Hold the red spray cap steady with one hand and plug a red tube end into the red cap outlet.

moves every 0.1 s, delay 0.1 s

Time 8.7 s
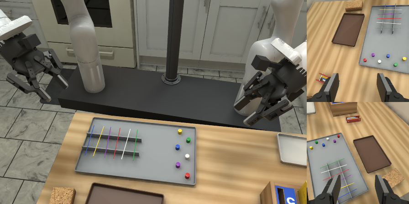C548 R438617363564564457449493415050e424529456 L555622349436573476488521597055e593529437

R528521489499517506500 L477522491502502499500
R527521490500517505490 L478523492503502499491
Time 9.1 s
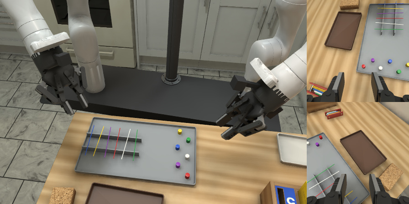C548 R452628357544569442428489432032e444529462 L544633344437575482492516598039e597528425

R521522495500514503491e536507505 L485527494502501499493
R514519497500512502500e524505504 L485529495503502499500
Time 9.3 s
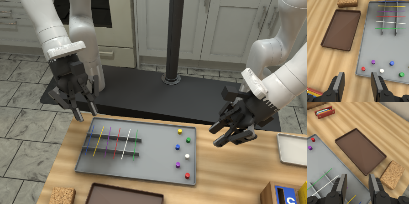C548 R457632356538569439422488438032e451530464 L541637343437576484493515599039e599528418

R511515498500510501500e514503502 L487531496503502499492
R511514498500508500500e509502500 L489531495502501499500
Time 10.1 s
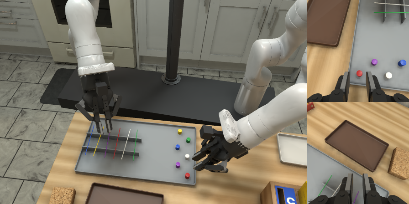C548 R467647355517571432407488464014e469534462 L532667339439579496499504600024e602537382

R510535506503515497500e557530493 L499521501503502499500
R505535508503516497500e548529494 L500515500503501499500
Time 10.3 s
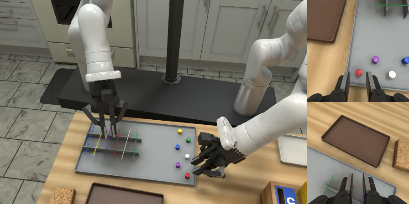C548 R469655356511573432404490474014e482540461 L532673340439579499501502600024e602541376

R502533510504516497500e533522495 L500509500
R499529511505516497500e515511493 L500504501
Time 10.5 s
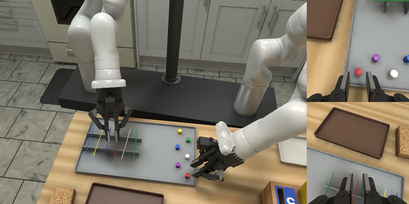C548 R470662357504574433401493486014e493547460 L532675339440580501501500600024e602543371

R498522509505514496500e501501492
R499516507505512495500 L501500500
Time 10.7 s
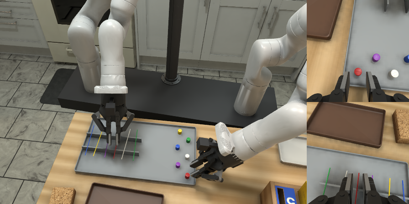C548 R470668360498577436400496498014e498550458 L532676340440580501501500600024e602544371

R499509504504508496500
R500503502502503499500
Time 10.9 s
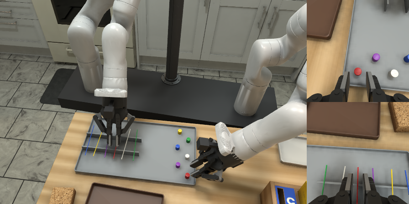C548 R470671361496579438400500507014e497549456 L532676340440580501501500600024e602544371

L500500500500501500500
hold
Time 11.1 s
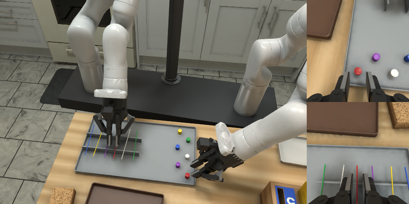C548 R469672361495579439400500508014e496548455 L532676340440580501501500600024e602544371

hold
R500504497 L496504500
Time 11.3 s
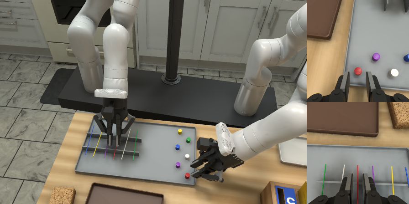C548 R469672361495579439400500508014e495548455 L532676340440580501502500600024e602544370

R499509493 L493508500
R499512493 L493511501500499499500
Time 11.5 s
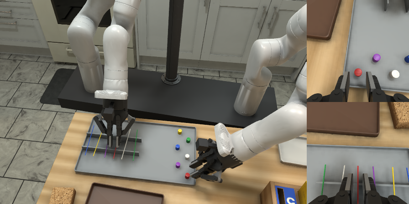C548 R470673360495579439400500508014e497549454 L531677340440580501502500600024e602544370

R499513496 L496512500
R499512498 L498512501
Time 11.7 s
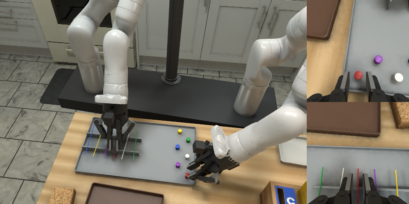C548 R470676359495579439400500508014e502553452 L529680340440580501501500600024e602546367

R499510499 L500509500
R500507500 L500507501
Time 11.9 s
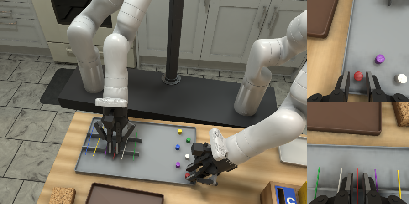C548 R469678358495579439400500508014e506557450 L529682340440580501501500600024e602548364

R500505501 L501505499500499500500
hold
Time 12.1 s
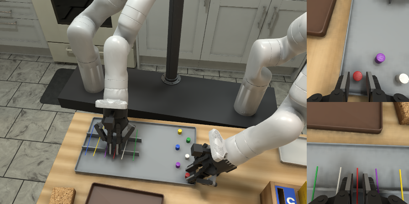C548 R469680358495579439400500508014e509560449 L529684340440580501501500600024e603549363

hold
R500501500
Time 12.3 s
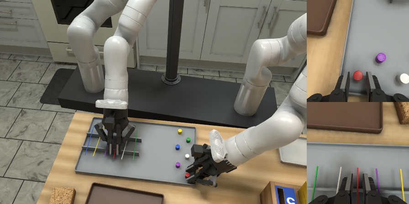C548 R469680358495579439400500508014e510561449 L529684340440580501501500600024e603549362

R500501500501500500486 L500500500500500500476
Re496497498
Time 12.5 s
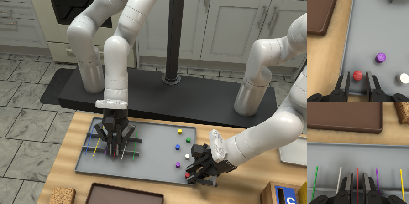C548 R469680358495579439400500508014e510561449 L529684340440580500501500600024e603549362

hold
hold
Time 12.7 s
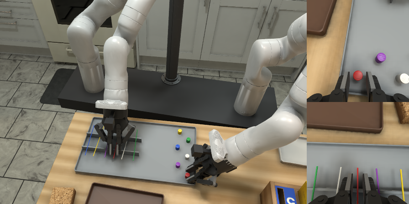C548 R469680358495580440400500508014e509560448 L529684340440580501500500600024e603549362

hold
hold
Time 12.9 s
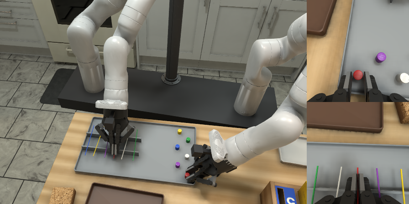C548 R469680358495580440400500508001e509560448 L529684340440580501500500600018e603549362

hold
hold
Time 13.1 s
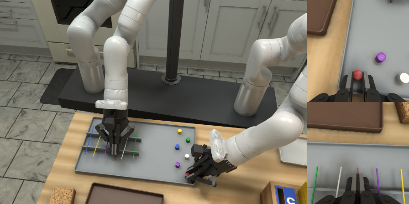C548 R469680358495580440400500508001e509560448 L529684340440580501501500600013e603549362

hold
hold
R501494500 L500496500
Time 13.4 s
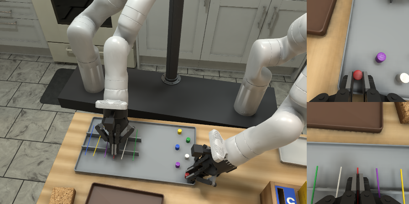C548 R469680358495580440400500508001e509560448 L529684340440580501501500600013e603549362

R502487499 L500492500
R505483497498495501500e482483509 L499488500
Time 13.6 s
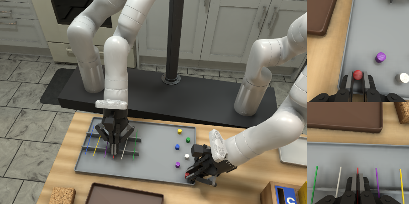C548 R469679358495580440400500508001e508559449 L529684340440580500500500600013e603549363

R508483495497489502500e489490509 L499487500
R512485494497485503500 L500488500
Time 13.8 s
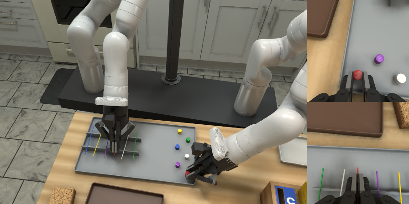C548 R470676358496579439400500507001e503554451 L529682340440580501500500600013e602547365

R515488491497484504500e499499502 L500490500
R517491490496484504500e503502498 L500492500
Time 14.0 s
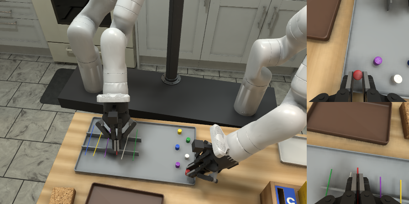C548 R473672357502578437400497493001e502553452 L529678340440580500500500600013e601545369

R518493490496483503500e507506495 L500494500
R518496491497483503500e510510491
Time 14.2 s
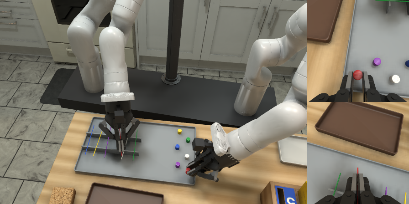C548 R476670355506576436401494484001e502553452 L529677340440580500500500600013e601544370

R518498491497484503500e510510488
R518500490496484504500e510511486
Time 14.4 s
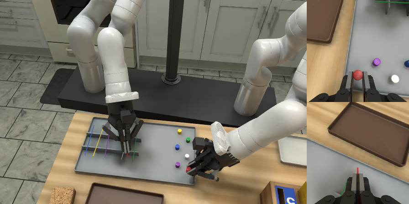C548 R481669353514575435406490468001e504555450 L529676340440580500500500600013e600543371

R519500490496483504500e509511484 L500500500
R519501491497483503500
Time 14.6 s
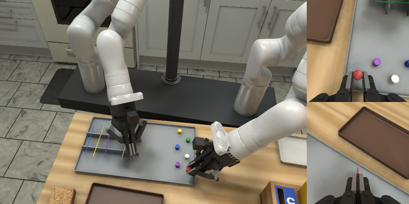C548 R485669351520573435411486458001e506558448 L529676340440580500501500600013e600543371

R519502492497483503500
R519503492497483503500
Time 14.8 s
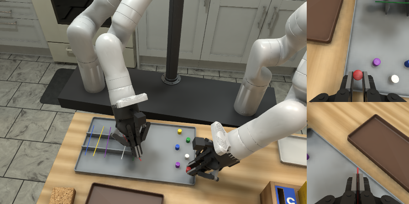C548 R489669349526572436417482447001e508560445 L529676340440580500500500600013e600543371

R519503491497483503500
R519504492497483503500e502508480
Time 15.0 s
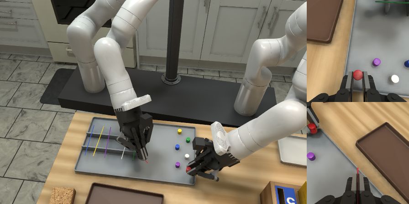C548 R494669347532571438426479437001e511563441 L529675340440580500500500600013e600543371

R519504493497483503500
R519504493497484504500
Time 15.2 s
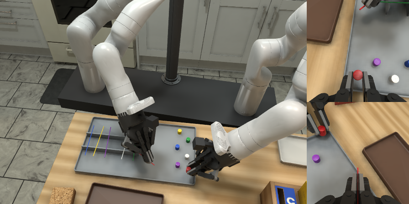C548 R498670345538571441435475428001e511565436 L529675340440580500500500600013e600543371

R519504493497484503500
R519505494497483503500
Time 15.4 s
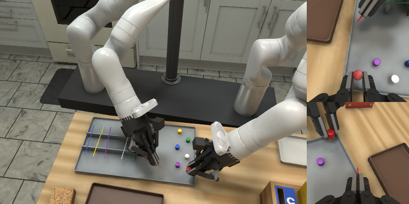C548 R501671344542571443443472423001e512567433 L529675340440580500500500600013e600543371

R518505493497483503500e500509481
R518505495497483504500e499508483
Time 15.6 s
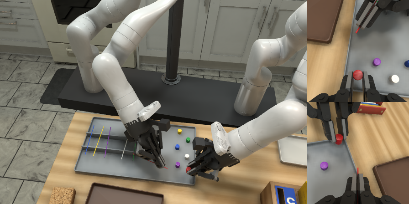C548 R507672342549570448457468416001e513570429 L529675340440580500500500600013e600543371

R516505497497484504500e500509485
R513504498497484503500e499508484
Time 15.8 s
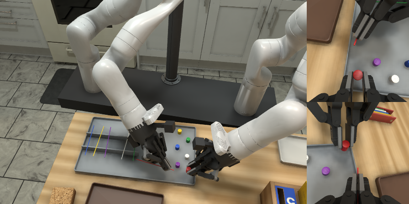C548 R511673341553571453469465412001e513572425 L529676340440580500500500600013e600543371

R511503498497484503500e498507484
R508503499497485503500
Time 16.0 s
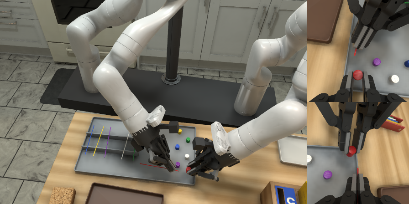C548 R514674341556571458481462410001e514574422 L529675340440580500500500600013e600543371

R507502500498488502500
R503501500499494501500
